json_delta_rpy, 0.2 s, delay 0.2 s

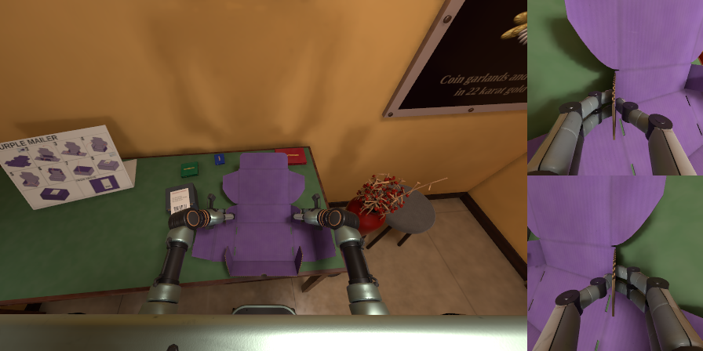R 496 -140 64, 47 43 -77, 30 -90 -32, 0, tips 0 -8 144, 12 6 147, -12 4 145. L 494 140 65, 47 -43 -77, -29 -90 32, 0, tips 0 6 144, 12 -8 146, -12 -7 145. Base. Head 0 53. Camera 126 0 817, 60 0 -80, 0 -100 0

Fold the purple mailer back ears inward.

{"right": {"position": {"x": -9.4, "y": 0.0, "z": -1.1}, "rotation": {"roll": 0.5, "pitch": -8.0, "yaw": 0.0}, "middle": {"middle_x": 0.0, "middle_y": 1.2, "middle_z": 0.9}}, "left": {"position": {"x": -8.7, "y": -0.3, "z": -2.1}, "rotation": {"roll": 0.1, "pitch": -7.9, "yaw": 0.0}}}
